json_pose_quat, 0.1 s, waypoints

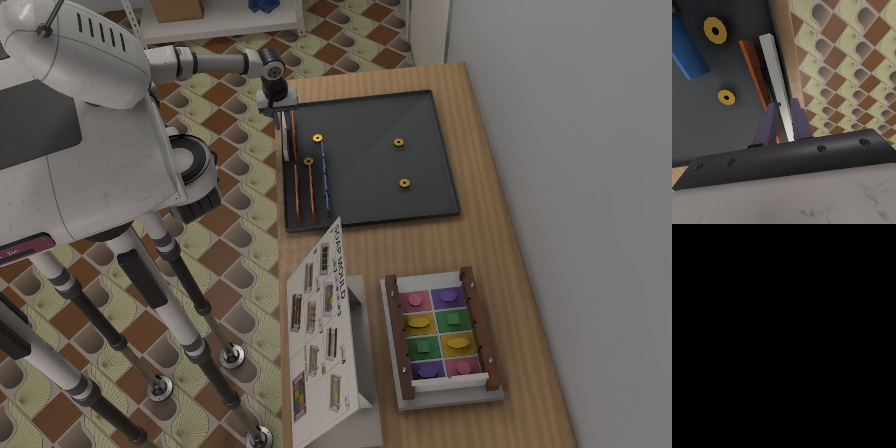R 532 385 70, 0 0 -100, -95 30 0, 19. Base. Camera 297 -845 1336, 16 55 -82, 93 -37 -7
{"arm": {"position": [0.532, 0.385, 0.070], "rotation": [0.001, -0.590, 0.807, -0.001], "gripper": 0.019}, "base": [0.000, 0.000, 0.000]}

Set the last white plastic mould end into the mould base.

{"arm": {"position": [0.533, 0.382, 0.053]}}
